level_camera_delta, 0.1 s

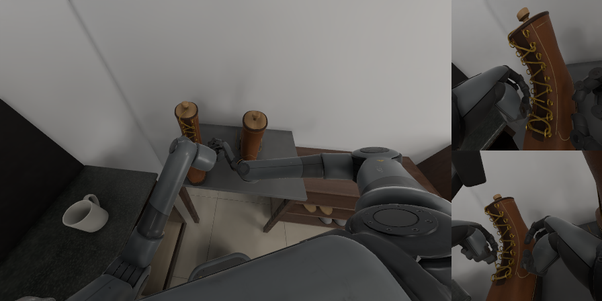R -82 518 440, -95 27 16, 8 -28 96, 4, tips 17 32 107, 25 61 109, 6 44 75, -13 41 66. L -172 503 426, -20 92 35, 70 38 -61, 0, tips 17 -40 108, 24 -50 109, 6 -45 65, -13 -42 58. Base. Camera 630, 0 76 65, 100 0 0

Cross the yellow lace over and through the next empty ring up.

R499500501511501487500t500500500i500500500m500500500r500500500 L504501501500500500500t501496498i500503499m500500500r500501500 B500500500
